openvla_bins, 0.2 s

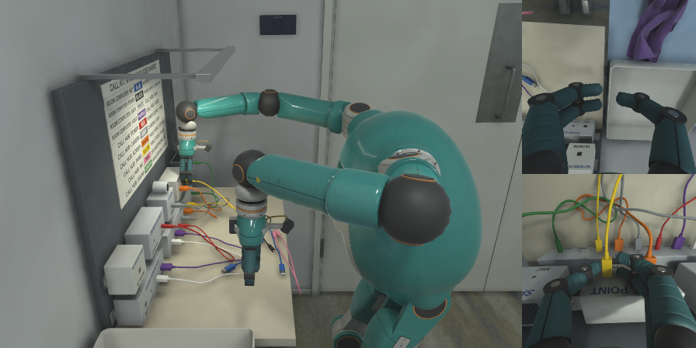R -252 16 1379, -4 93 36, 2 36 -93, 20, tips 0 -19 145, 12 18 147, -12 18 147. L -22 208 814, -3 93 37, -1 37 -93, 17, tips 0 18 129, 12 -17 130, -12 -17 130. Base. Camera 682, -1 -93 -38

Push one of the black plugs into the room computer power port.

137 112 123 128 128 128 41 128 128 128 128 128 128 128 128 128 131 125 147 128 121 125 35 128 128 128 128 128 128 128 128 128 128 128 128
